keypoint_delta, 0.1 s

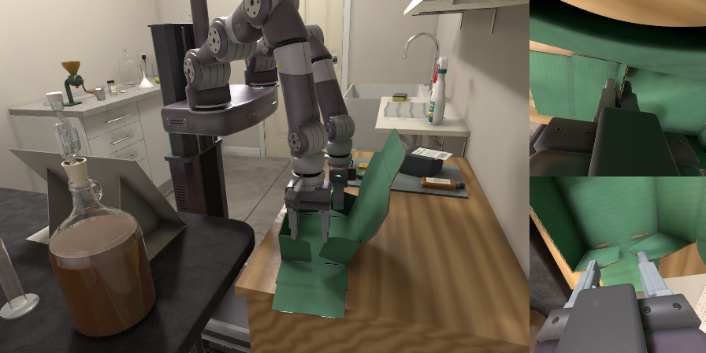R 79 432 666, 2 100 -1, 96 -2 -28, 59. L 187 475 881, 2 100 0, -21 0 -98, 12. Base. Camera 519, -2 40 92, 100 5 0

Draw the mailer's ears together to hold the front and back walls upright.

R502510500492498503501501501 L501501499502499505499499496 B500500500
